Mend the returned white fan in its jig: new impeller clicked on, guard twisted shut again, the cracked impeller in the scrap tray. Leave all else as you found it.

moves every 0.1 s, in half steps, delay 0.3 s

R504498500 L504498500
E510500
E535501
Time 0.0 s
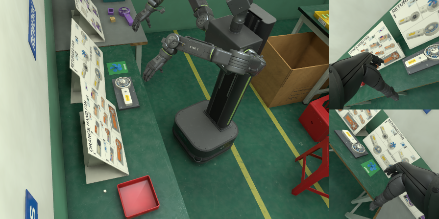C551 R491739600500600500414500448081t513490603i518589604m503590605r489590602l476588586e558695670 L508729491500600500586500552081t513510603i518411604m503410605r489410602l476412586e596681467

E568503
E597504
L502500498 E611505
E605504
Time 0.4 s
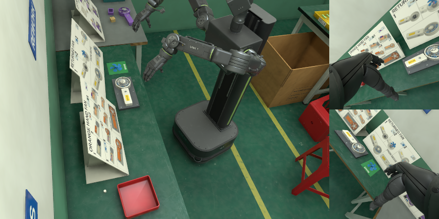C551 R491739600500600500414500448081t513490603i518589604m503590605r489590602l476588586e558695670 L508729491500600500586500552081t513510603i518411604m503410605r489410602l476412586e596681467

E580503
hold
hold
hold
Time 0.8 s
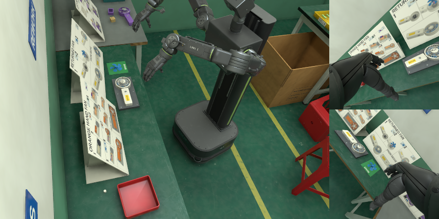C551 R491739600500600500414500448081t513490603i518589604m503590605r489590602l476588586e558695670 L508729491500600500586500552081t513510603i518411604m503410605r489410602l476412586e596681467

L503498500
hold
hold
hold
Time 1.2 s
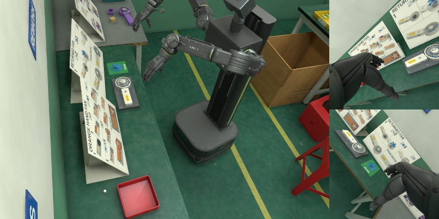C551 R491739600500600500414500448081t513490603i518589604m503590605r489590602l476588586e558695670 L508729491500600500586500552081t513510603i518411604m503410605r489410602l476412586e596681467

B502499499
B510497497
B522494493
B535490489
B544486486
B548485484
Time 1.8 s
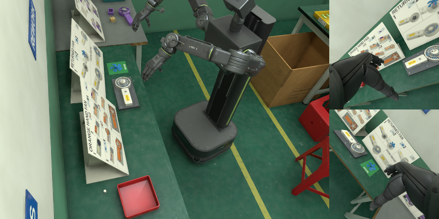C551 R489738600500600500414500449081t513490603i518589604m503590605r489590602l476588586e557695670 L506728491500600500586500551081t513510603i518411604m503410605r489410602l476412586e594681467

B548485484
B545486485
B537489487
R507496500 B526492491
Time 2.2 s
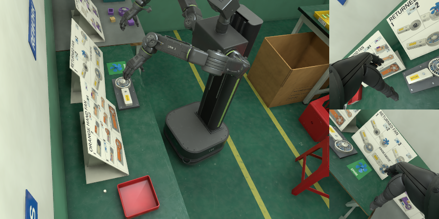C551 R467739601501600500412501453081t513490603i518589604m503590605r489590602l476588586e539695668 L478730491501600500588499547081t513510603i518411604m503410605r489410602l476412586e565681463

B514496496
hold
hold
hold
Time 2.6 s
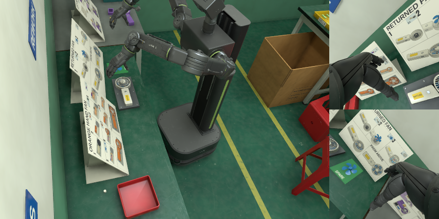C551 R455739603501600500410500456081t513490603i518589604m503590605r489590602l476588586e530695667 L463729493501600500590499544081t513510603i518411604m503410605r489410602l476412586e550680461

hold
hold
hold
hold
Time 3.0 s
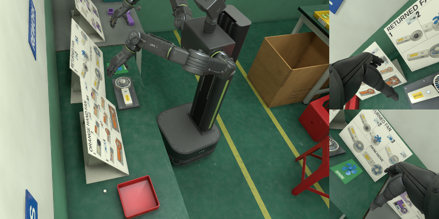C551 R457738603500600500410500456081t513490603i518589604m503590605r489590602l476588586e530695667 L465729493500600500590500544081t513510603i518411604m503410605r489410602l476412586e550681461

hold
Rm500499500
Ri498500500m500484499r500491501l500498501
Ri496500500m500463488r500464495l502480506
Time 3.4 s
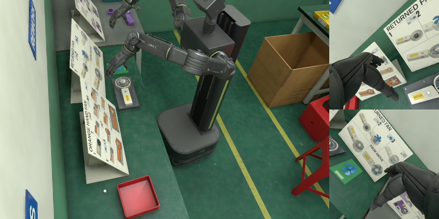C551 R456739603500600500410500456081t513490603i518589604m503590605r489590602l476588586e530695667 L464729493500600500590500544081t513510603i518411604m503410605r489410602l476412586e550681462

Ri496500500m501453468r502447473l505455497 L503500499
Ri497500500m502466463r502458456l506449473
Rl503469461
Rl502491469
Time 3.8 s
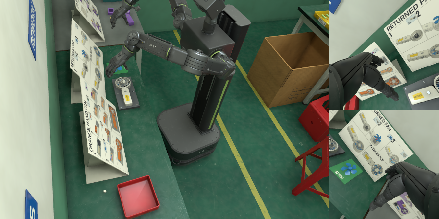C551 R456739603500600500410500456068t513490603i514589604m504551592r489552595l478564591e529695667 L464729493500600500590500544081t513510603i518411604m503410605r489410602l476412586e550681462

Rm500499495l500500489
Rm500500496r500500496l501500496
R502502497500498500500r500501497
R504514486501494498500e479518499
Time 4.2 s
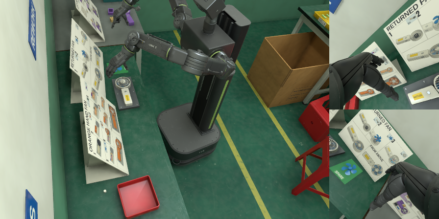C551 R456739603500600500410500456061t513489603i513589604m505537565r491533559l482533552e529695667 L464729493500600500590500544081t513510603i518411604m503410605r489410602l476412586e550681462

R504532470504486498500r500500499e460544501
R506554448504476498500e434578498
R508570428504468498500e418608493
R510578413501464498500
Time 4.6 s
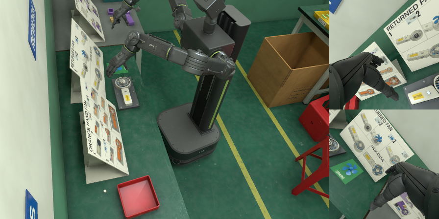C551 R456741601501600501412501453061t513489603i513589604m505537563r491534556l482533551e527698667 L464729493500600500590500544081t513510603i518411604m503410605r489410602l476412586e550681462

R516576407500464500500
R518568408498470503500
R519554418495476504500e442636456
R517538436495482504500e461606460
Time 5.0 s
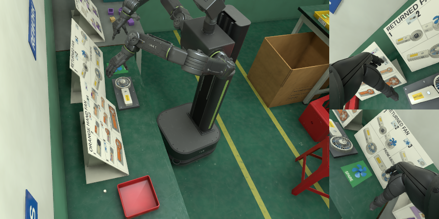C551 R457754588502600503423503437061t513489603i513589604m505537563r491534556l482532551e513717665 L464729493500600500590500544081t513510603i518411604m503410605r489410602l476412586e550681462

R512522461
R508510479
hold
hold
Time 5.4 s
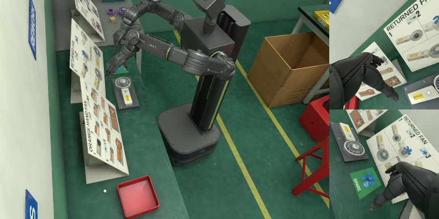C551 R459761576500600501430501428061t513489603i513589604m505537563r491534556l482532551e506736659 L464729493500600500590500544081t513510603i518411604m503410605r489410602l476412586e550681462

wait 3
R504498500
hold
hold
R504498500
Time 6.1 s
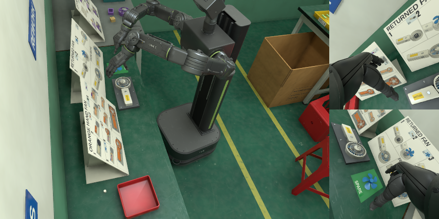C551 R460762575500600500431500428061t513489603i513589604m505537563r491534556l482532551e505737659 L464729493500600500590500544081t513510603i518411604m503410605r489410602l476412586e550681462

hold
hold
hold
R504500493500506500500t500504501i500497501 L507504497500506500500t500497501i500504501m500504500r500504500l500503502
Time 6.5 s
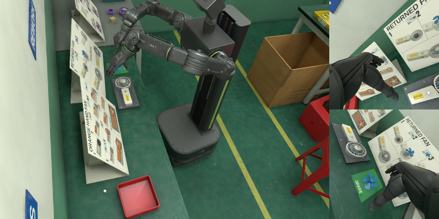C551 R460762575500600500431500428061t513489603i513589604m505537563r491534556l482532551e505737659 L464729493500600500590500544081t513510603i518411604m503410605r489410602l476412586e550681462

R505502484500514500500t500508501i500492501e483520481 L510512492500514500500t500496501i500505501m500505500r500505500
R506504471500526500500t500511497i500489497e472528469 L516524484500526500500t500495501i500506501m500505500r500505500l500503502
R507506460500536500500t500512491i500487489e461520460 L522534478500538500500t500494500i500505500m500505500r500505500l500504502
R510506452500542500500t500512487i500489487e452488460 L524540475500544500500t500495500i500505500m500505500r500505500
R509506450499544502500t500510489i500492490e447448459 L524542475502544501500t500495500i500504500m500505500r500505500l500503502
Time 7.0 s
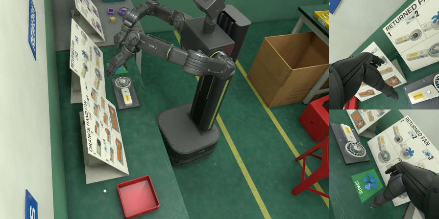C551 R460762574500600500428500431052t513495604i513582605m505537563r491534556l482532551e503739657 L465731492500600500592500540080t513507604i518416605m503414605r490414602l476415587e551682459

R508506451499544502500t500505498i500497500m500500499r500500499l500500499e446420461 L524540475502544501500t500495500i500504500m500505500r500505500
R508506456499544502500t500498500i500501499m500500499e447406457 L526540476502544501500t500495500i500504500m500505500r500505500l501503501
R510506457500546500500t500503499i500498499m501500500e446386442 L526540476500544500500t500495500i500504500m500505500r500505500l500505502e518532469
R508508456500548500500t501513495i502488495m500500499r500500499l500501499e449374425 L525542473500546500500t500495500i500504500m500505500r500505500l500506501e527546458
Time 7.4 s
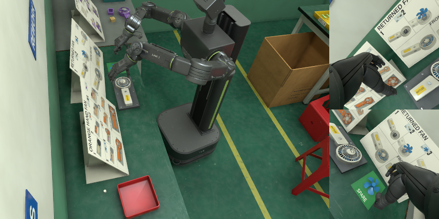C551 R461763567501600500415501447031t513509593i513568592m505537563r491534556l482532551e497737652 L468736489500600500598500520068t513501604i518421605m503420605r490420602l476418589e555686452

R506506455502550501500t501522492i503480492m500500497r500500497l500500498e452366409 L525544473500548500500t500495500i500504500m500505500r500505500l500505501e525550459
R505508456502550501500t500498499i500502500m500500501r500500501l500500501e461370393 L528546473502548501500t500495500i500504500m500505500r500505500l500505500
R505506456502550501500t499490502e472378383 L528546473502548501500t500495500i500505500m500505500r500505500l500505500
R506506455502552501500i498512504m500500502r500500502e480394374 L527544474502548501500t500495500i500505500m500505500r500505500
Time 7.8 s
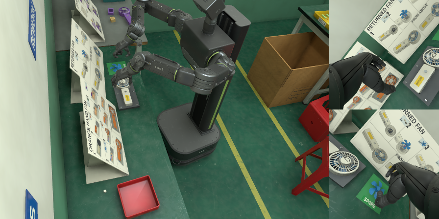C551 R463765558501600499403501474018t514518590i514560590m505537561r492534555l482533549e486715639 L472744484500600500600500491055t513494604i518427605m503427605r490427602l477427592e561695443

R506506455502552501500e488412372 L522538478500542500500t500495500i500505500m500505500r500505500l500504500
R507508453502550501500e496428370 L517530482500532500500t500496500i500505500m500505500r500505500l500504500
R508508451501550503500e502442371 L513518489500522500500t500496500i500505500m500505500r500505500l500504500
R509510450499550502500e508454374 Lt500496500i500505500m500505500r500505500l500504500
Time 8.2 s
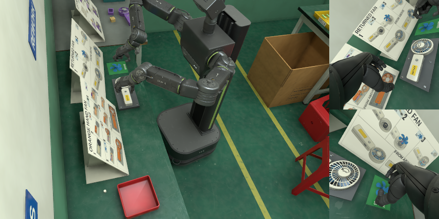C551 R463767550501600500400501503026t513513591i513566591m505537562r492533556l482533550e482696619 L476752480500600500593500463043t513489604i518433605m503433605r490433602l477432592e565703438

R509512450500550500500e512466379 Lt500496500i500506500m500505500r500505500l500504500
R508514451500550500500e517476386 L502500501t500496500i500506500m500505500r500505500l500505500
R508516451500548500500e521486391 Lt500496500i500506500m500505500r500505500l500505500
R507516453500548500500e522494397 Lt500496500i500506500m500505500r500505500l500505500
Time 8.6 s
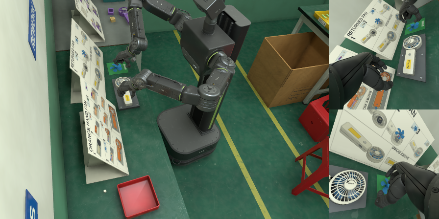C551 R464769542500600500405500532027t513512591i513566592m505537562r492533556l482533550e483688598 L478755478500600500588500452032t513484604i517439605m503439605r490439602l477438592e566706436

R509518454500548500500e523500402 Lt500496500i500506500m500505500r500505500l500505500
R508518456500548500500e522508408 Lt500495500i500506500m500505500r500505500l500505500
R508518463499542502500e521510422 Lt500495500i500506500m500505500r500505500l500506500
R506514471499532502500e518512439 Lt500495500i500506500m500505500r500505500l500506500
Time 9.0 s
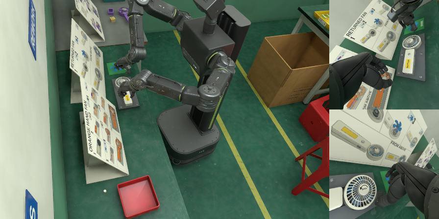C551 R465772533500600500418500557027t513512591i513566592m505537562r492533556l482533550e486686581 L478755478500600500588500452020t513479605i517447606m504446605r490446602l477444592e566706436

R504510481499520502500e512510461 Lt500495500i500506500m500505500r500505500l500506500
Re508506479 Lt499495500i500505500m500505500r500505500l500506500
Lt499495500i500504499m500505500r500505500
R502498501 Lt500495500m500504500
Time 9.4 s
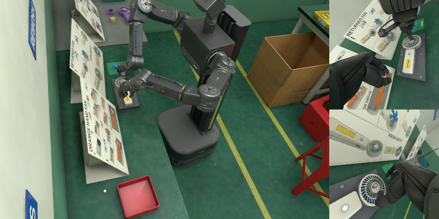C551 R466775527500600500433500575027t513512591i513566592m505537562r492533556l482533550e490687570 L478755478500600500588500452008t513473605i518454606m504452605r490452602l477451592e566706436

Lt500495500
Lt500495500
Lt501489496i499506498m500503498
Lt503477489i499513494m500506496
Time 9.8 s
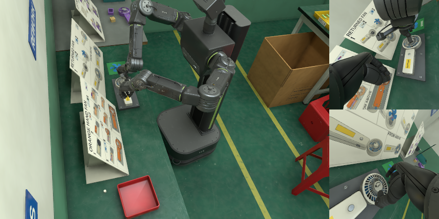C551 R466775526500600500436500576027t513512591i513566592m505537562r492533556l482533550e490687569 L478755478500600500588500452000t512468605i518458605m504457606r490457602l476456592e566706436

R500500504 L502498504t502487494i499509497m500504498
R499500506 Lt502495499i501505499m500501500
L502498504t502499499i503503499
L502498504
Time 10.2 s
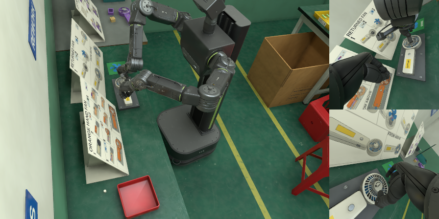C551 R466775526500600500435500576027t513512591i513566592m505537562r492533556l482533550e490687569 L478755478500600500588500452000t511463604i515457606m503459604r490458602l476456592e566706436

Lt501498499
Lt501496499
hold
R501502503
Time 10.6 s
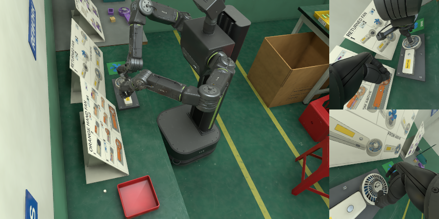C551 R466775527500600500435500576027t513512591i513566592m505537562r492533556l482533550e490687569 L478755478500600500588500452000t512466604i518460605m503460605r490458602l476456592e566706436

R501512505 Lt501496498
R503524511
R503536511
R502542508501502498500t500503500i500497500
R501534505t501505500i501495500
R502522504i501495500 Li500499500
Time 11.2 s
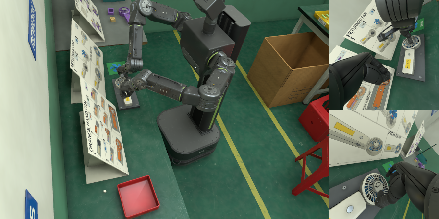C551 R466778527500600500435500576027t513512591i513566592m505537562r492533556l482533550e489689569 L478755478500600500588500452000t512466604i518460605m503460605r490458602l476456592e566706436

R502512504i501495500 Lt500496499
R502508501i500495500
R502504501t500501500i500495500
Rt500502500i500495500
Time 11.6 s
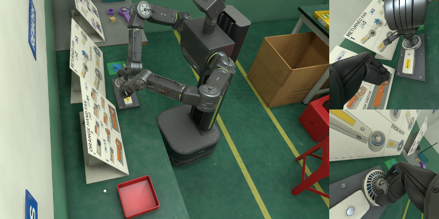C551 R466783528500600500436500577020t514517591i514561592m505537562r492533556l482533550e488692568 L478755478500600500588500452000t512466604i518460605m503460605r490458602l476456592e566706436

Ri500499500
Rt500505498i501495497m500500499r500501499l500500499
Rt501511496i502489494m500500497r500500497l501500498 Lt501497499
Rt501515495i503485493
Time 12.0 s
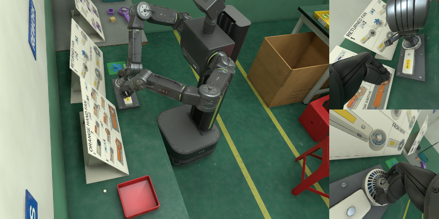C551 R466784528500600500436500577015t514519590i514557591m505537562r492534555l482533550e488692567 L478755478500600500588500452000t511466604i518460605m503460605r490458602l476456592e566706436

Rt501514495m500500497l501500498
Rt501515495i503485493m500500497r500500498l501500498
R501500503500490500500t501514495i502486494r500500498
R501500503500476500500t501515494i502484492m500500497r500500498l500500498
R499500502500448500500r500500498l500500498e501480517
R498500503498416499500m500500498r500500498e487484546
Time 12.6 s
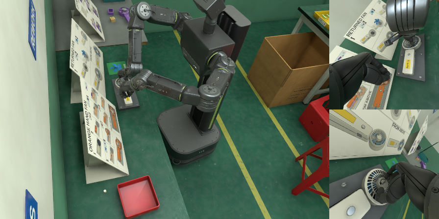C551 R466784528500600500436500577015t514520591i515557591m505537558r492533552l483533547e488692568 L478755478500600500588500452000t512467604i518460605m503460605r490458602l476456592e566706436

R499500502498390499500m500500498r500500498l500501498e468500581 Li501499500
R499500502498374499500t499513495i503486494m500500498r500501498e460512606
R500500500498368499500t498515494i503484493m500501498e452538632
R501500498497368501500t499515494r500501499l500501499e451566652 Li500499500
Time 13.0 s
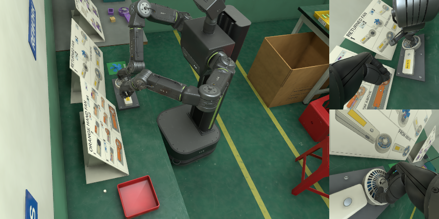C551 R466784528501600500415500552014t516520591i514557591m505537555r492533550l482533545e486690574 L478755478500600500588500452000t512467604i518459605m503460605r490458602l476456592e566706436

R503500499497368501500e457592665
R502502501497368501500i503484492r500501499e474594657
R499502502498368503500e491578632
R501502503499368502500e502556602
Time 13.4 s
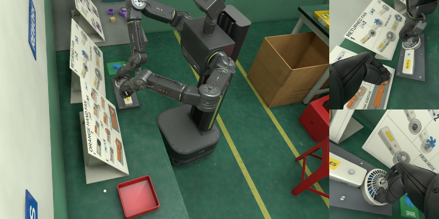C551 R466783528502600500402502480015t514520591i514557592m505538553r492534548l482534543e478698598 L478755478500600500588500452000t512467604i518460605m503460605r490458602l476456592e566706436

R502502501497376501500 L501502505
R502502501496388500500r499501499e505508531 L499510518
R500500500495398501500 L497516528
R500500500495400501500 L495526548
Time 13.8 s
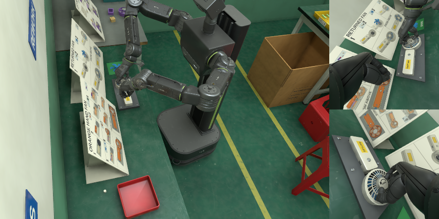C551 R466783528501600502443503418015t514520591i514557592m505538553r492535547l482535543e478707615 L478755478500600500588500452000t512467604i518460605m503460605r490458602l476456592e566706436

R500500500496396500500 L492540568
R501500498497388498500 L488554586
R503500499497378498500 L486564597
R505500499495370497500e485558428 L488572591e437514539
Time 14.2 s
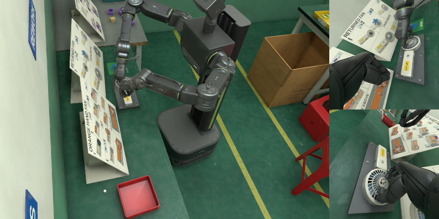C551 R466783528500600502500502400015t514520590i514557592m505538553r491536547l482535543e477712617 L477758483500600500588500452000t512467604i518460605m503460605r490458602l476456592e562706438

R504500500496368495500 L492580565e448522532
R507500500498378496500e490514396 L498578538
R504500500498400496500e495494404 L501564517e483520509
R504498500499428497500e499480423 L502548508e488526504
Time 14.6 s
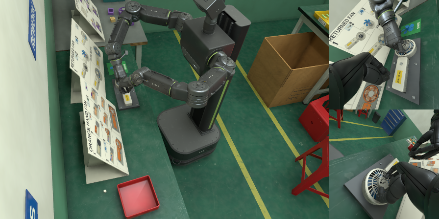C551 R466783527499600501564502423015t514521590i514558592m505538553r491536547l482535543e475723608 L475769498500600500588500452000t512467604i518460605m503460605r490458602l476456592e552709444

R504496500 L501534503
R504492500500482500500e500484469 L502524501
R503488502e500480484
R502488501500498500500 Lt501492497i500502499m500501499
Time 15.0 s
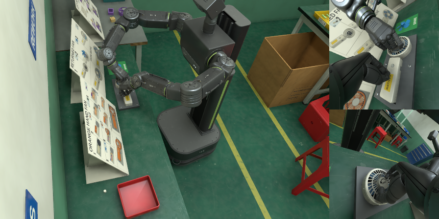C551 R466783527500600500595500468015t514521590i514557592m505538553r491536547l482535543e474721596 L474780501500600500588500452000t512467604i518460605m503460605r490458602l476456592e550713445

R500490500 Lt503478489i499510495m501505497
R500496500 Lt506466480i498517491m501508495
Lt506466478i496515491m501509495
Lt506471481
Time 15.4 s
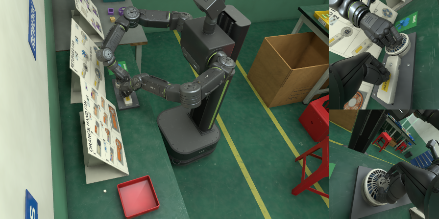C551 R467782527500600500596500472015t514520591i514557592m505538553r491536547l482535543e475718594 L474781501500600500588500452000t511466603i519460605m503460604r490458602l476456592e550713445

Li498514492
Lt506472481
Lt507472481i498515491
hold
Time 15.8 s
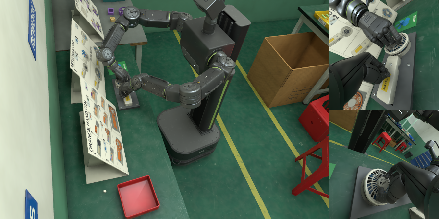C551 R467781527500600500596500472015t514520591i514557592m505538553r491536547l482535543e475718594 L474782502500600500588500452000t511459601i517463603m504460603r490458602l476456592e550713445

R501500498
Lt506472481i499515492
Lt504478485i499511494m500506497
R501498498 Lt503485491i499507497m500504499
Lt502493496i502502499m500502500
Lt501502500i503497501m500499502
R502498501 Lt500503500i503496501m500498502
